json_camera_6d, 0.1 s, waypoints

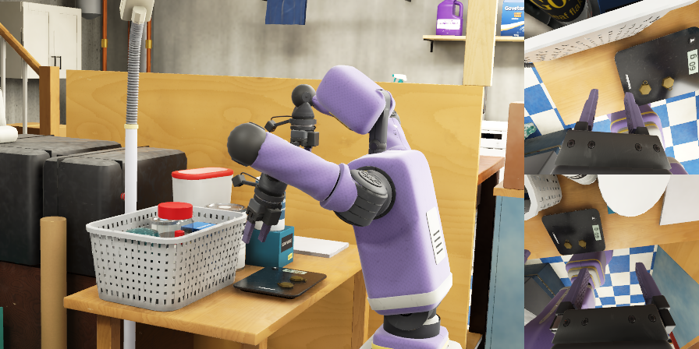R 101 -23 2013, -3 99 14, 42 -11 90, 68. L -17 143 1777, -30 89 35, 75 -1 66, 38. Camera 539, 3 -99 -14
{"right": {"position": [0.101, -0.023, 2.013], "rotation": [-0.906, -0.086, 0.414, 0.421, -0.113, 0.900], "gripper": 0.068}, "left": {"position": [-0.017, 0.143, 1.777], "rotation": [-0.588, -0.461, 0.665, 0.753, -0.011, 0.658], "gripper": 0.038}}

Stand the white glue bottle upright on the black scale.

{"right": {"position": [0.102, -0.024, 2.014], "rotation": [-0.906, -0.087, 0.413, 0.421, -0.115, 0.900], "gripper": 0.068}, "left": {"position": [-0.045, 0.120, 1.759], "rotation": [-0.618, -0.555, 0.557, 0.681, -0.025, 0.731], "gripper": 0.036}}
